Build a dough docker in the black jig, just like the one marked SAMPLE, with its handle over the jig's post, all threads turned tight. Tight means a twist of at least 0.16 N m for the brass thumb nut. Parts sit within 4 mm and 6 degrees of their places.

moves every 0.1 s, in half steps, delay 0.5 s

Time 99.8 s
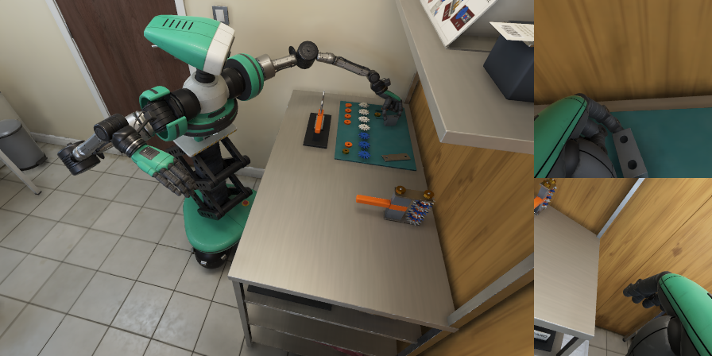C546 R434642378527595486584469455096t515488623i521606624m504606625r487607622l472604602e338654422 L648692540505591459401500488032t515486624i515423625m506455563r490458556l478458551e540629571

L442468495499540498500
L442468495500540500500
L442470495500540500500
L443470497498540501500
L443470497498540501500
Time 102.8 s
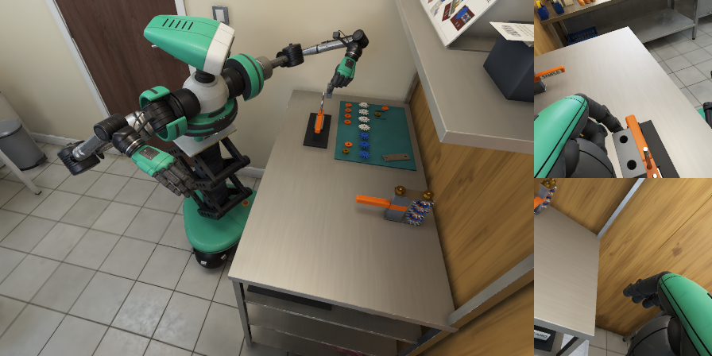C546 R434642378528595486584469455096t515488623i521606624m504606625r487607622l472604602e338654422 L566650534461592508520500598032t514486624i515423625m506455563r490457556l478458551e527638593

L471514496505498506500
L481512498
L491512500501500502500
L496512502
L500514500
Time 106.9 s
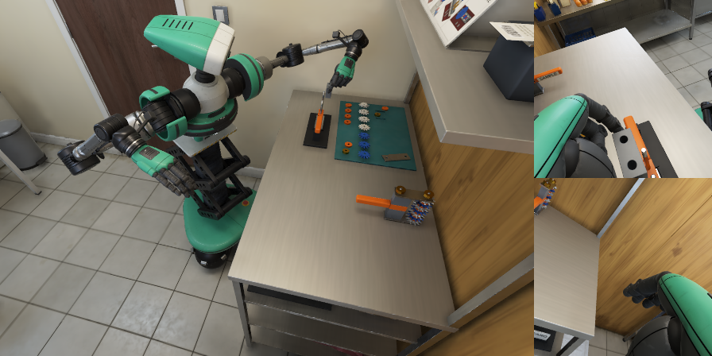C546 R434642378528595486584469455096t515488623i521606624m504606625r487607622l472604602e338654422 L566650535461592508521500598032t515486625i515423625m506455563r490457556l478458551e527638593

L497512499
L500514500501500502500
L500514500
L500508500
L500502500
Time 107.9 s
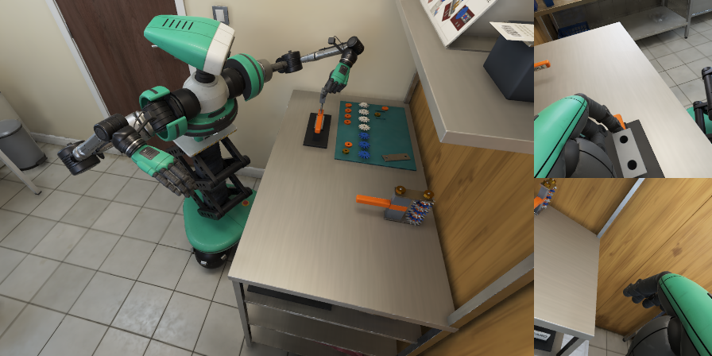C546 R434642378528595486584469455096t515488623i521606624m504606625r487607622l472604602e338654422 L560656534458590512521497598032t515486625i515423625m506455563r490457556l478458551e526647594

L498516501
L498514501
L501512502
L500510500
L500510500
L500506500
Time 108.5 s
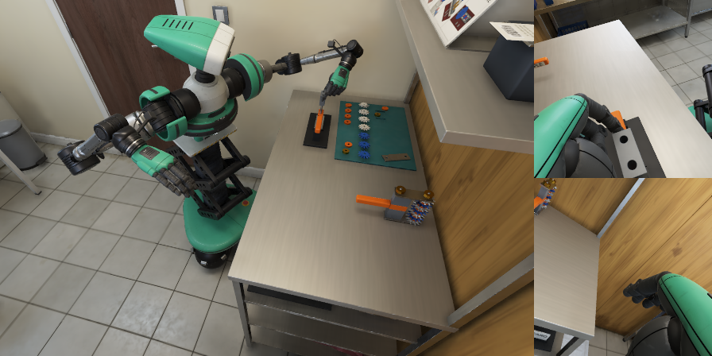C546 R434642378527595486584469455096t515488623i521606624m504606625r487607622l472604602e338654422 L560660534458590512521497598032t515486625i515423625m506455563r490457556l478458551e526650594

hold
L500500500
hold
L500498500
L500488500
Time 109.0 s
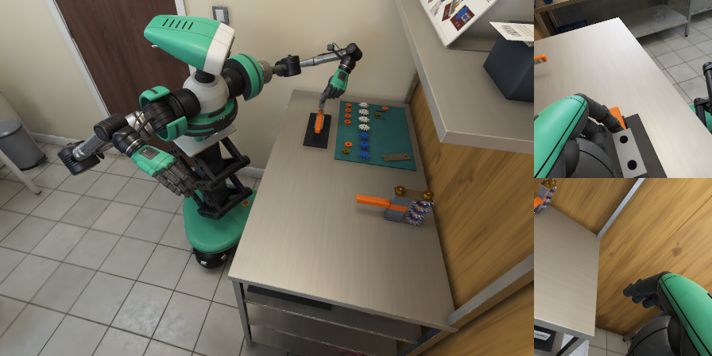C546 R434642378528595486584469455096t515488623i521606624m504606625r487607622l472604602e338654422 L560663534458590512521497598032t515486625i515423625m506455563r490457556l478458551e525652594

L500476500
L498470501
L498470501
L500470500
L499470498
L502472499
L509474500497500499500t503481497
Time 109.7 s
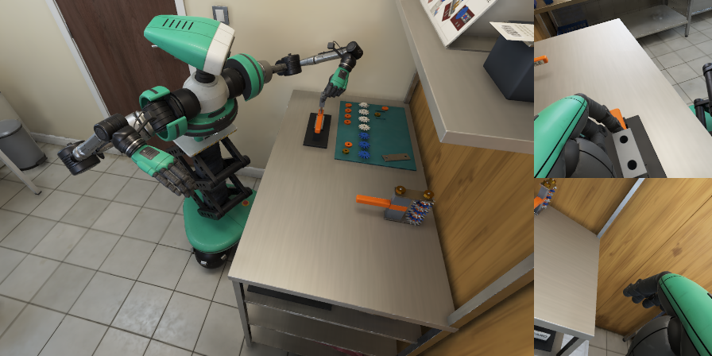C546 R434642378528595486584469455096t515488623i521606624m504606625r487607622l472604602e338654422 L560659534458590512521497598032t515486625i515423625m506455563r490457556l478458551e526650594

L524478504494500496500
L534484506493500495500
L524492504
L510498502
Lt500482497
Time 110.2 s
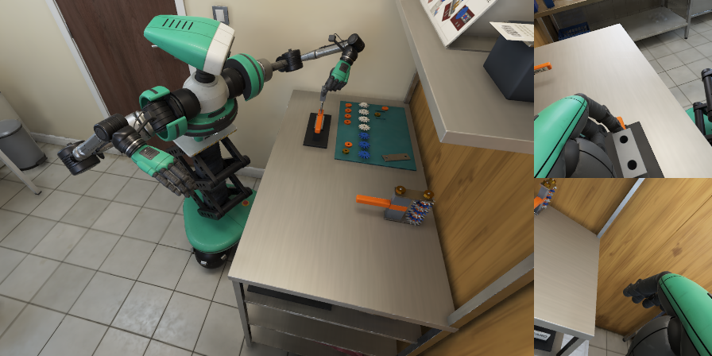C546 R434642378528595486584469455096t515488623i521606624m504606625r487607622l472604602e338654422 L561652534458590511521497598032t515486625i515423625m506455563r490457556l478458551e527643594

hold
L496500500
L483504497501502502500
L471510496504504503500
L474512497504504503500
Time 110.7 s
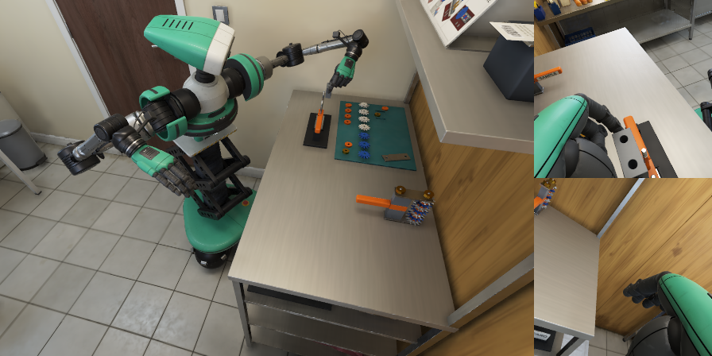C546 R434642378528595486584469455096t515488623i521606624m504606625r487607622l472604602e338654422 L566650535460591509521500598032t516486625i515423625m506455563r490457556l478458551e527638593

L482512500
L491512500501500502500
L497512499
L500514500
L500514500
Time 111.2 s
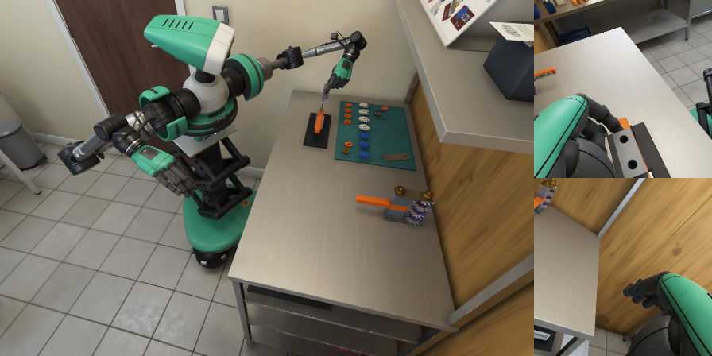C546 R434642378528595486584469455096t515488623i521606624m504606625r487607622l472604602e338654422 L562652534459591511523498597032t515486625i515423625m506455563r490457556l478458551e527643594

hold
L500502500
hold
hold
L498510501
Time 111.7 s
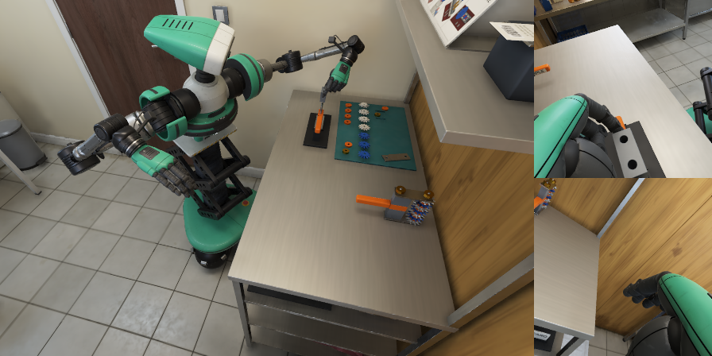C546 R434642378528595486584469455096t515488623i521606624m504606625r487607622l472604602e338654422 L561655534459590511523498597032t515486625i515423625m506455563r490457556l478458551e527647594

L498520501
L500522500
L500516500
L500512500
L500510500e497500504
L500512500
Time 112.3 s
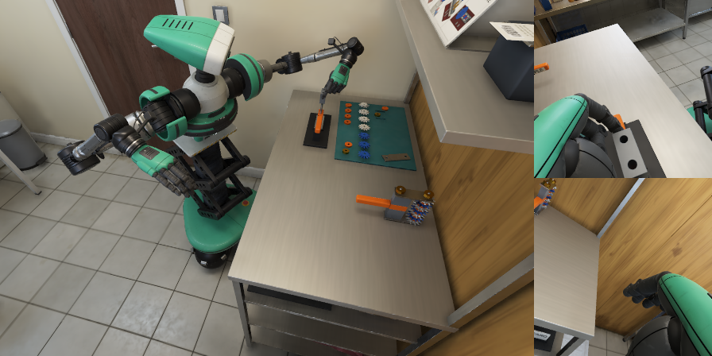C546 R434642378528595486584469455096t515488623i521606624m504606625r487607622l472604602e338654422 L560658534459590511523498597032t515486625i515423625m506455563r490457556l478458551e526649594

L500512500
hold
hold
L498500501
hold
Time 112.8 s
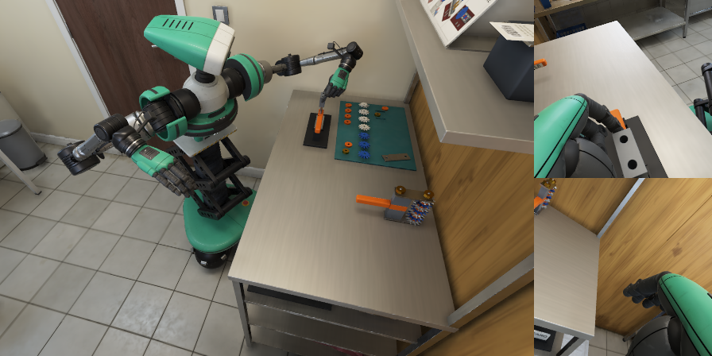C546 R434642378527595486584469455096t515488623i521606624m504606625r487607622l472604602e338654422 L561662534459590511523498597032t515486625i515423625m506455563r490457556l478458551e526651594

hold
L500486500
L500476500
L500470500t499482497
L500472500
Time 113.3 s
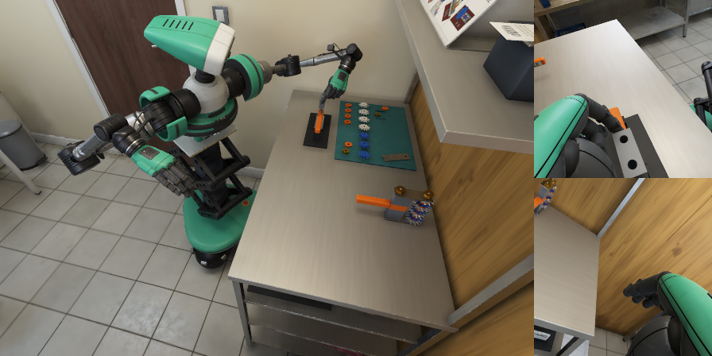C546 R434642378528595486584469455096t515488623i521606624m504606625r487607622l472604602e338654422 L560663534459590511523498597032t515486625i515423625m506455563r490457556l478458551e525652594

L500470500
L500472500
L503472501
L507472501t502482497
L521476503496498497500
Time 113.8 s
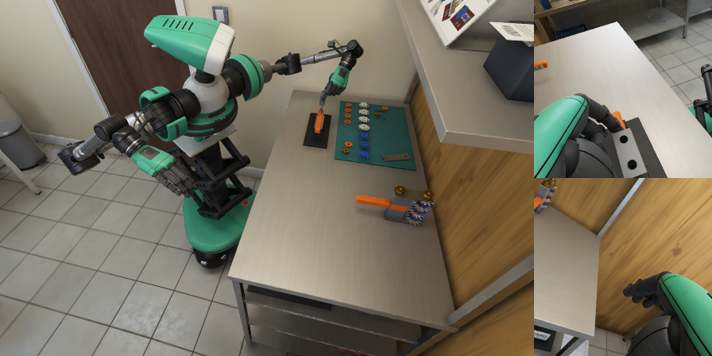C546 R434642378528595486584469455096t515488623i521606624m504606625r487607622l472604602e338654422 L561658534459590511523498597032t514486624i515423625m506455563r490457556l478458551e526648594

L533484504496496495500
L524494504496496497500
L509498500
hold
hold
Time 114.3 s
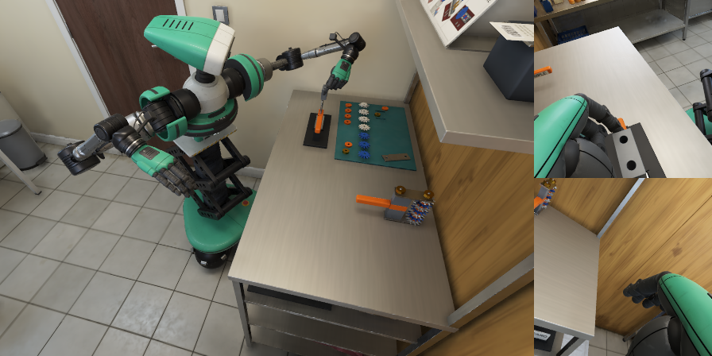C546 R434642378528595486584469455096t515488623i521606624m504606625r487607622l472604602e338654422 L563651534459591510522499598032t514486624i515423625m506455563r490457556l478458551e527641594

L484504499504498503500
L470508497507498505500
L471512496506498504500
L481512498505498502500t503482497
L491512500
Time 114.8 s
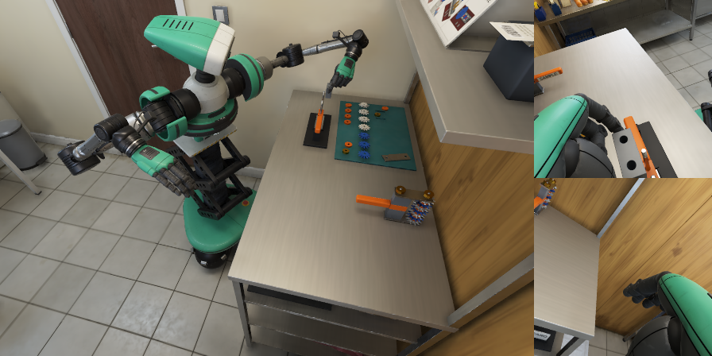C546 R434642378528595486584469455096t515488623i521606624m504606625r487607622l472604602e338654422 L566650534460591508520500598032t514486624i515423625m506455563r490457556l478458551e527638593

L498512501
L500514500
L500514500
L500508500
hold
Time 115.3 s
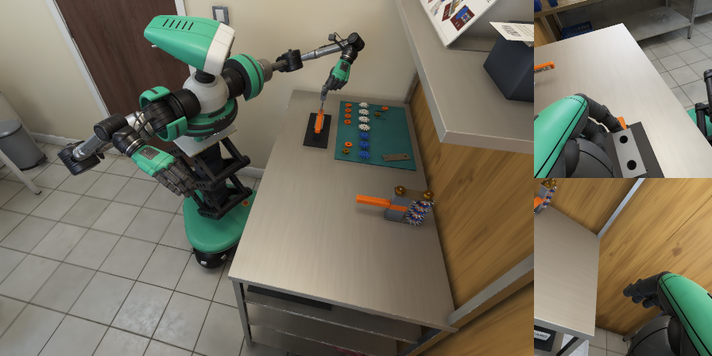C546 R434642378528595486584469455096t515488623i521606624m504606625r487607622l472604602e338654422 L560653534458590512519496598032t515486624i515423625m506455563r490457556l478458551e527646594

hold
L500510500
L500520500
L500522500
L500516500
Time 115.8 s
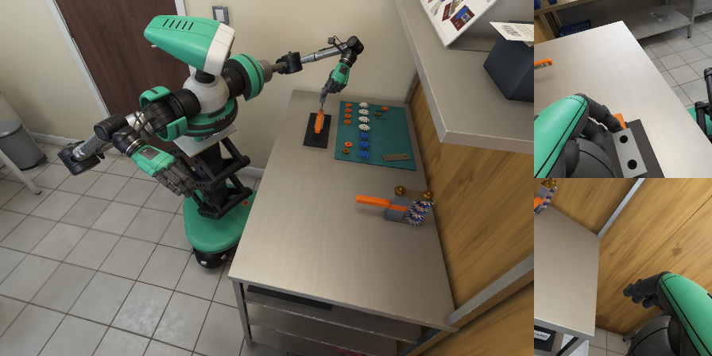C546 R434642378528595486584469455096t515488623i521606624m504606625r487607622l472604602e338654422 L560656534457590512519496598032t515486624i515423625m506455563r490457556l478458551e526648594

L498512501
L498512501
L501512502
L501512502
hold
hold
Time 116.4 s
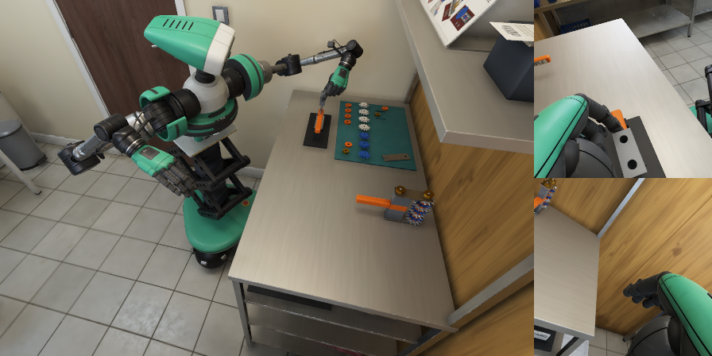C546 R434642378528595486584469455096t515488623i521606624m504606625r487607622l472604602e338654422 L560660534458590512519496598032t515486624i515423625m506455563r490457556l478458551e526651594

hold
L500490500
L500480500
L500474500
L500476500
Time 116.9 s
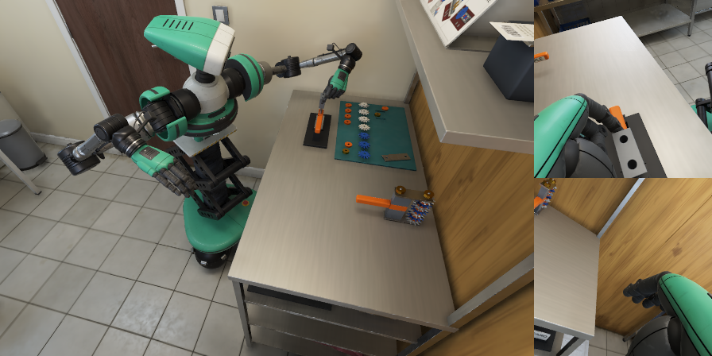C546 R434642378528595486584469455096t515488623i521606624m504606625r487607622l472604602e338654422 L560663534458590512519496598032t515486624i515422625m506455563r490457556l478458551e525653594

L499476498t500482497
L499474498
L500474500
L500476500
L507478501497502499500
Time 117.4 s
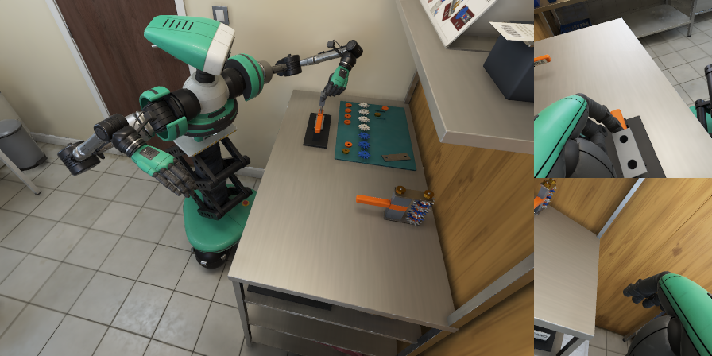C546 R434642378528595486584469455096t515488623i521606624m504606625r487607622l472604602e338654422 L560658534457590512519496598032t515486624i515423625m506455563r490457556l478458551e526650594

L514480502
L524484504494502496500
L527490505493502495500
L519494502
hold
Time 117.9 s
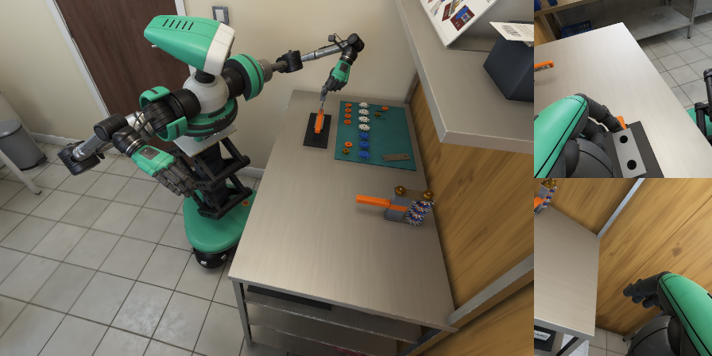C546 R434642378528595486584469455096t515488623i521606624m504606625r487607622l472604602e338654422 L561652534458590511519497598032t514486624i515422625m506455563r490457556l478458551e527645594

hold
hold
L501500502
L498500501
L484506499504500503500
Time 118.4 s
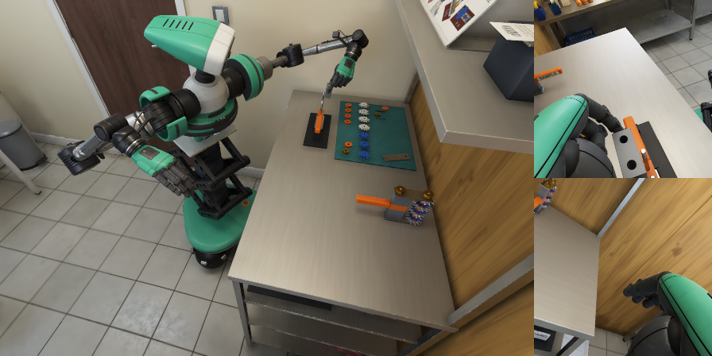C546 R434642378528595486584469455096t515488623i521606624m504606625r487607622l472604602e338654422 L566650534460591508520500598032t514486624i515422625m506455563r490457556l478458551e527638593

L470510499504500505500
L472512498504500505500
L482512500
L491512500
L497512499
L500514500501500502500
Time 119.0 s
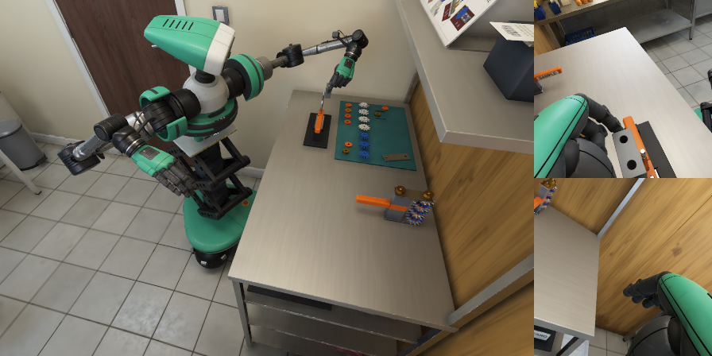C546 R434642378528595486584469455096t515488623i521606624m504606625r487607622l472604602e338654422 L564651534459591510520499598032t514486624i515422625m506455563r490457556l478458551e527642594

L500514500
L500508500
L500502500
hold
hold
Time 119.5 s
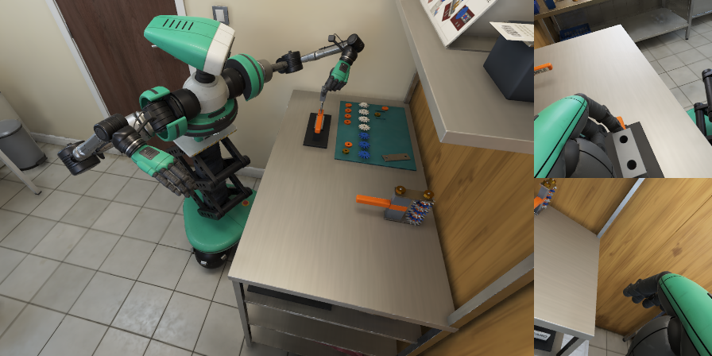C546 R434642378528595486584469455096t515488623i521606624m504606625r487607622l472604602e338654422 L560654534458590511520498598032t514486624i515422625m506455563r490457556l478458551e527647594

L498510501
L498520501t502482497
L501522502
L501516502
L500514500
L500512500
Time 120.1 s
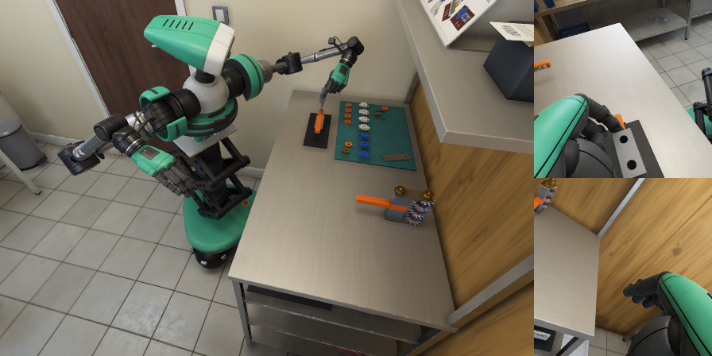C546 R434642378528595486584469455096t515488623i521606624m504606625r487607622l472604602e338654422 L560656534457590511520497598032t514486624i515422625m506455563r490457556l478458551e526649594

L500512500e494502505
L500512500
hold
hold
hold
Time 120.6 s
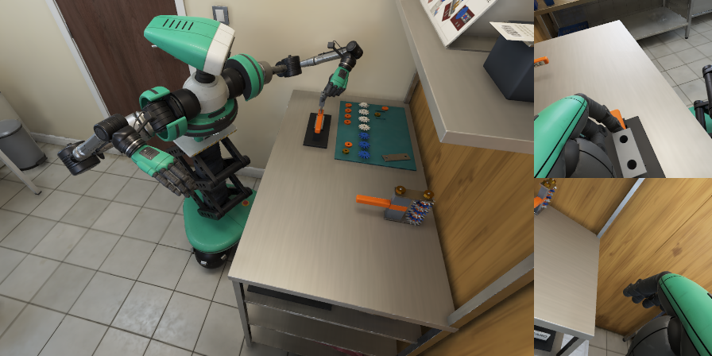C546 R434642378528595486584469455096t515488623i521606624m504606625r487607622l472604602e338654422 L560661534457590511520498598032t515486624i515422625m506455563r490457556l478458551e526653593

L499510503
L499522503
L501534502
L501536502e491518504
L501530502e492508506
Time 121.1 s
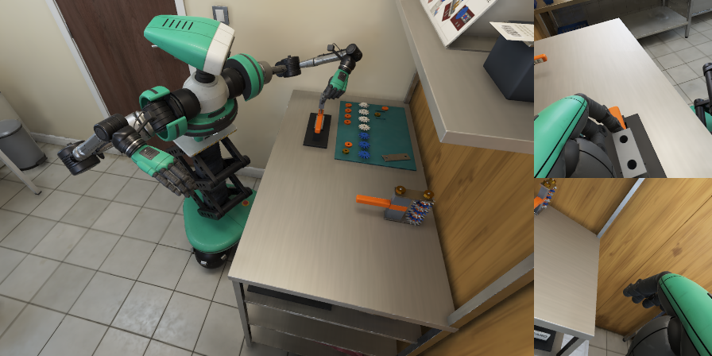C546 R434642378528595486584469455096t515488623i521606624m504606625r487607622l472604602e338654422 L560663534457590511521497598032t515486624i515422625m506455563r490457556l478458551e525653594

L501520502e492502506
L500510500e495498504
Le497498504
hold
hold
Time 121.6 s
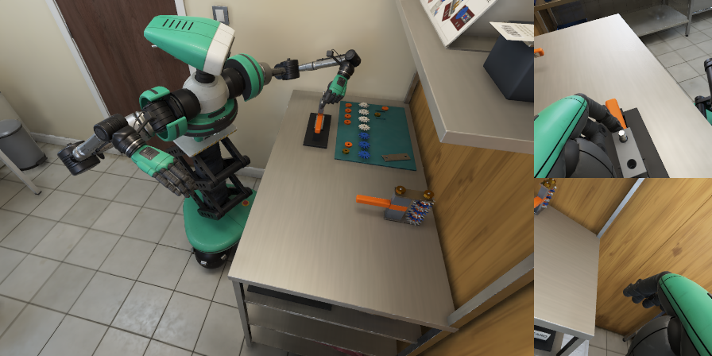C546 R434642378527595486584469455096t515488623i521606624m504606625r487607622l472604602e338654422 L560671534457590511521498598032t515485624i515422625m506455563r490457556l478458551e524657594

L501500502500498500500t501487498i501514498
Lt500496500i500505500
Lt500501500i500499500
Lt500501500i500499500
Lt500502500i500499500
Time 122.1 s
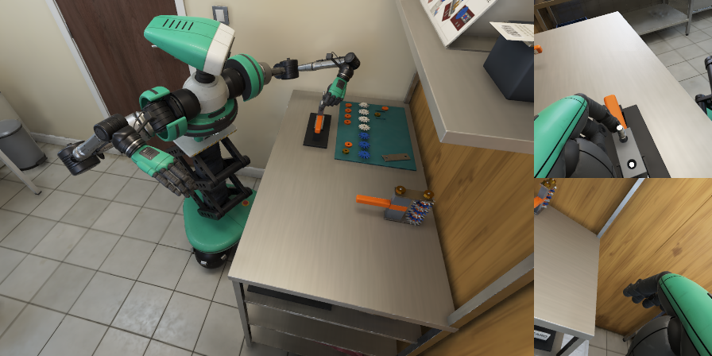C546 R434642378528595486584469455096t515488623i521606624m504606625r487607622l472604602e338654422 L560672534457590511521497598032t515485624i515422625m506455563r490457556l478458551e523657595

Lt500502500i500498500
Lt500505500i500495500m500500502r500501501l500501501
Lt500510500i500489500m500501506r500502504l500500503
Lm500502507r500501503l500501504
Li500495500m500501507r500501507l501503504
Lm500500505r500501505l501502504
Lm500499504r500501505l501501504
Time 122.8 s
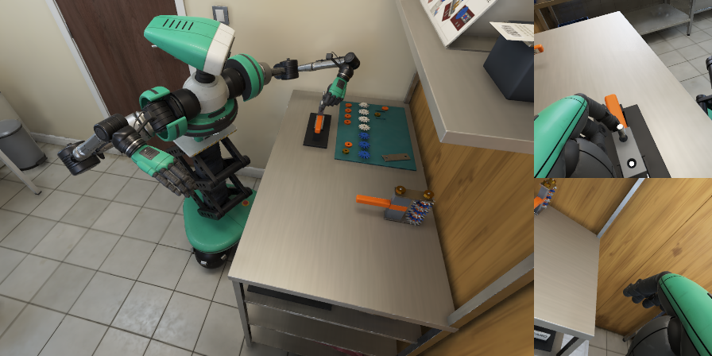C546 R434642378528595486584469455096t515488623i521606624m504606625r487607622l472604602e338654422 L561672535457590511520497598038t515489624i515417626m506455563r490457556l478458551e523657595

Lr500500502l501500502
Lr500500502l500500502
Ll500500501
L498496501
L498478501
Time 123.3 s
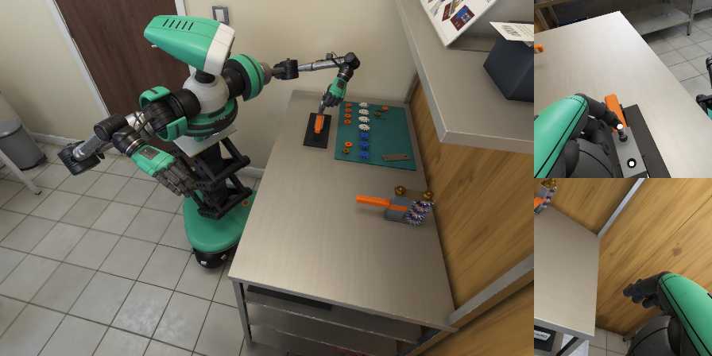C546 R434642378528595486584469455096t515488623i521606624m504606625r487607622l472604602e338654422 L561672535457590511520497598050t515498624i515409626m506457573r490460564l478461558e523657595

L501456502t500497500
L512430503500494500500i500503500
L526420507500486500500
L542448513500474500500t500498500i501500500
L557488517500466500500t501492500i501505500m500500499r500500499l501500499
L565518520498460501500t500498500i501500500m500501500r501500500l501500500
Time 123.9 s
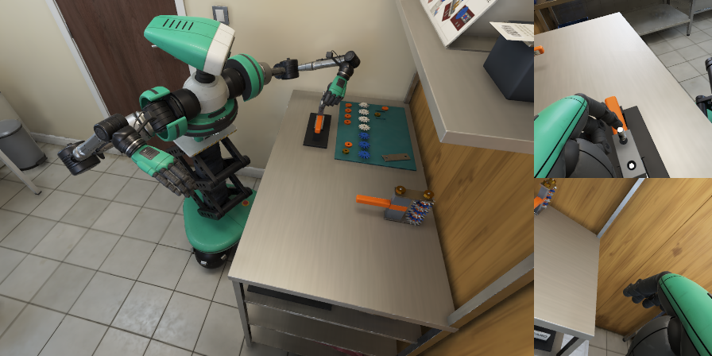C546 R434642378528595486584469455096t515488623i521606624m504606625r487607622l472604602e338654422 L560668535457590511520497598050t515497624i515409626m506456574r490460566l478461559e524655595

L568532521499460498500t500493500i500507500m500500499r500500499l500500499
L567538519499460498500t500504500i500498500m500500501r500500501l500500501
L564538518500460500500t500504500
L564538518500460500500
L564538518499460498500
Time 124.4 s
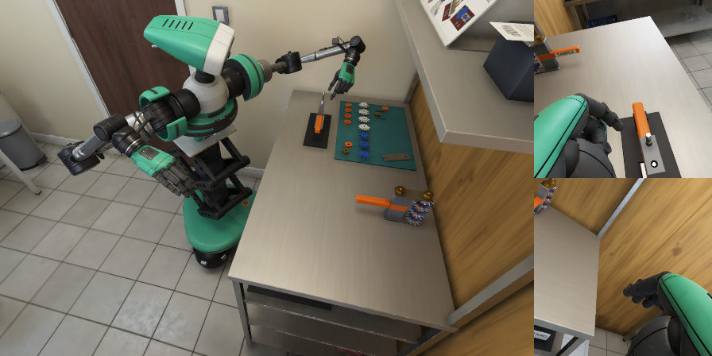C546 R434642378528595486584469455096t515488623i521606624m504606625r487607622l472604602e338654422 L572658538456590500496498600041t515491624i516413626m506456573r490460566l479461559e526648594

L565538520499460498500e497500504
L565540520500460500500r500500499e499494503
L564538518502460499500
L566538517501460497500
L566538517499460498500
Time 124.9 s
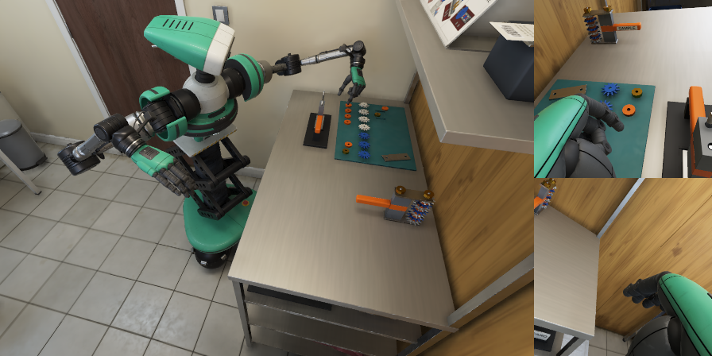C546 R434642378528595486584469455096t515488623i521606624m504606625r487607622l472604602e338654422 L589668542459590484461499592045t515494624i515412626m506456574r490460567l479461560e525651594

L565538515499460498500
L562538514500462500500
L560536513500464500500
L548528512501470497500
L535520508501478497500
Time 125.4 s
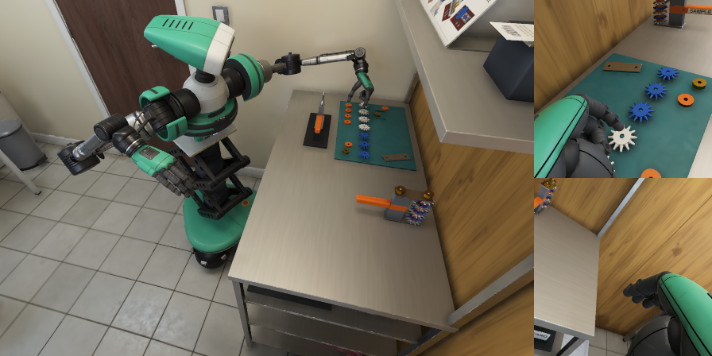C546 R434642378528595486584469455096t515488623i521606624m504606625r487607622l472604602e338654422 L606678547468590471431499572046t515495624i515411626m506456574r490460566l479461560e526649594

L520514504500488500500
hold
hold
hold
hold
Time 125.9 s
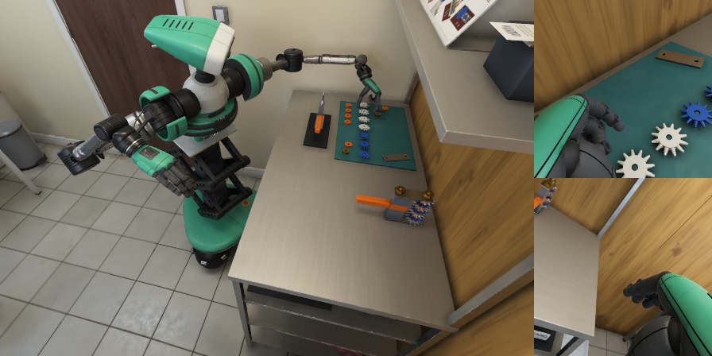C546 R434642378528595486584469455096t515488623i521606624m504606625r487607622l472604602e338654422 L620686550478590463414500550046t515495624i515411626m506456574r490460566l479461560e527643593

hold
L496518497e491538504
L492536493502498499500e490572507
L491546491e491568504
L495540494
L494540496
L498530496
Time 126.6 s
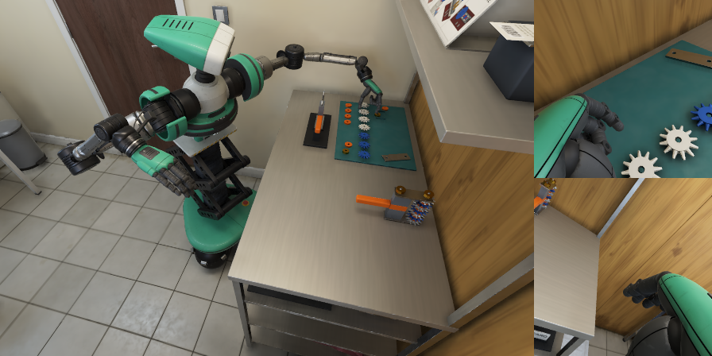C546 R434642378528595486584469455096t515488623i521606624m504606625r487607622l472604602e338654422 L621686551479591463413500549046t515495624i515411626m506456574r490460566l479461560e528642593

L499518498
L500506500
hold
Lt500497500i500501500
L500498500t500495500i500503500
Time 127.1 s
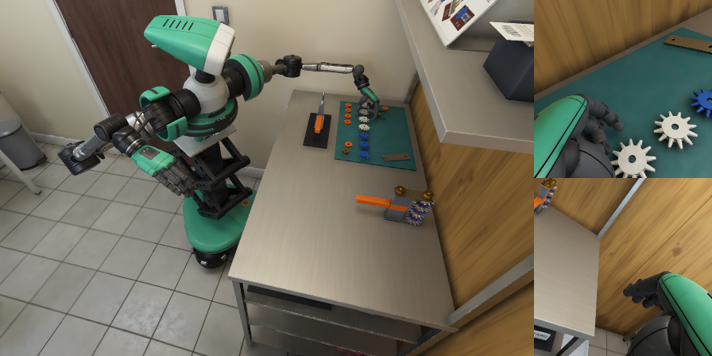C546 R434642378528595486584469455096t515488623i521606624m504606625r487607622l472604602e338654422 L619697549480591463412500548046t515495624i515411626m506456574r490460566l479461560e526653593

Lt500495500
Lt500495500i500503500
Lt500496500i500503500
Lt500496500i500503500
Lt500497500i500504500
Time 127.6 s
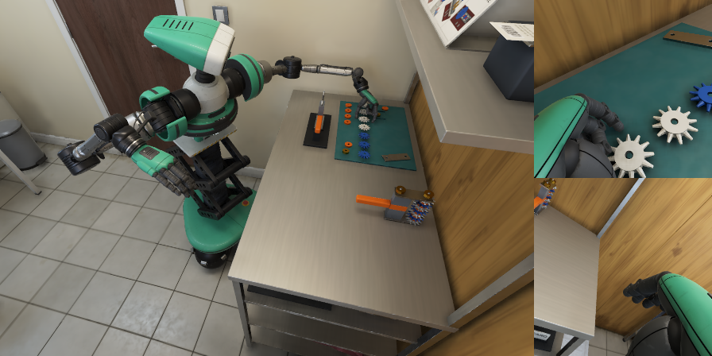C546 R434642378528595486584469455096t515488623i521606624m504606625r487607622l472604602e338654422 L619699549480591463412500548043t515492624i516412626m506456574r490460566l479461560e526653593

Lt500497500
Lt500497500i500504500
Lt500501500i499505500
Lt500502500
Li500506500
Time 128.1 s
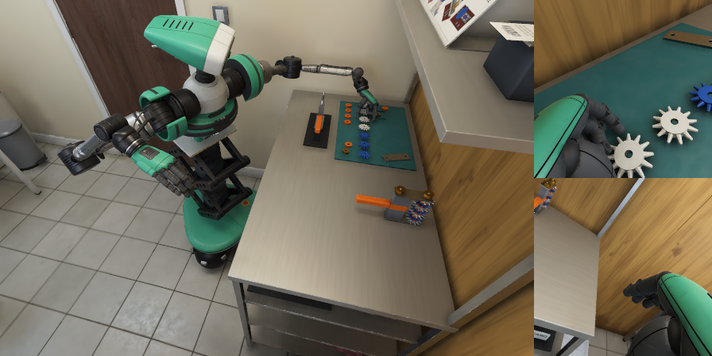C546 R434642378528595486584469455096t515488623i521606624m504606625r487607622l472604602e338654422 L619699549480591463412500548034t515486624i516417626m506456574r490460566l479461560e526653593

Li500507500
Li500507500
Lt500496500i500503499
Lt500491499i501506498m500500498r500500498l500500498
Lt500490499i501507498m500500497r500500497l501500497
